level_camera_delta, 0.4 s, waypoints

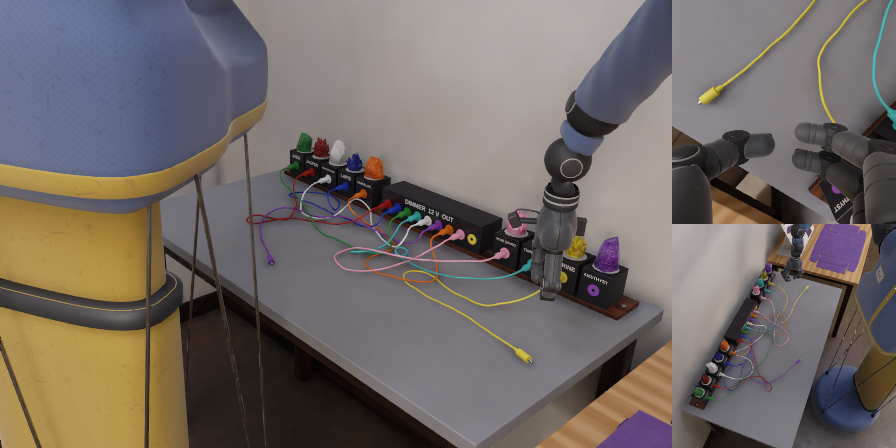R 408 631 1141, 2 99 10, 20 -10 97, 18, tips 0 -21 158, 15 20 160, -15 20 160. Base. Camera 723, 1 41 91, 100 -2 0

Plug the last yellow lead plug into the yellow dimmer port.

R473508439494569504499t500499500i500501500m500500500 B500500500
